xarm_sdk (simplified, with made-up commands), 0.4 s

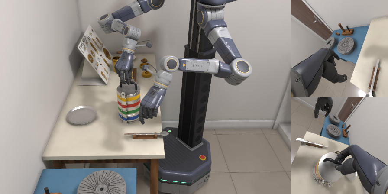R 445 44 219, -2 2 -100, 86 51 -1, 6, tips 15 36 125, 24 56 126, 6 57 125, -10 43 56, -22 42 51. L 525 318 202, 0 -1 -100, -97 -26 0, 40, tips 15 -9 125, 15 -84 125, 7 -43 74, -10 -40 66, -21 -39 59. Base. Camera 1047 1002 883, -49 -67 -56, -80 60 -1
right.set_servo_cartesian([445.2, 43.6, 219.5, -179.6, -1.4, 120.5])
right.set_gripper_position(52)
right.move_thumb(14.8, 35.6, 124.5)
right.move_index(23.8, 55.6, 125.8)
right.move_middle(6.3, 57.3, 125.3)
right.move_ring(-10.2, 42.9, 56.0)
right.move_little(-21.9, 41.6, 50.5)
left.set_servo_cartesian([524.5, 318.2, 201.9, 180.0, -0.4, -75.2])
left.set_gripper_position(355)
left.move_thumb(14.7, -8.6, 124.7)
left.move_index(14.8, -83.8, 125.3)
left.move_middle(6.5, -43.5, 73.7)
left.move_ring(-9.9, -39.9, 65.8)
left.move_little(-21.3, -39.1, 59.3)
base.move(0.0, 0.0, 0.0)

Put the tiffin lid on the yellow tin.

right.set_servo_cartesian([444.9, 42.8, 218.9, -179.6, -1.4, 120.5])
right.set_gripper_position(115)
right.move_thumb(14.8, 31.6, 124.9)
right.move_index(24.2, 60.0, 126.1)
right.move_middle(6.5, 61.4, 125.6)
right.move_ring(-10.6, 42.4, 55.9)
right.move_little(-21.4, 41.1, 50.7)
left.set_servo_cartesian([524.5, 318.2, 202.0, 180.0, -0.4, -75.2])
left.move_thumb(14.9, -7.9, 124.7)
left.move_index(14.8, -84.0, 125.3)
left.move_middle(6.5, -43.2, 73.2)
left.move_ring(-10.0, -40.4, 65.2)
left.move_little(-21.0, -39.1, 59.3)
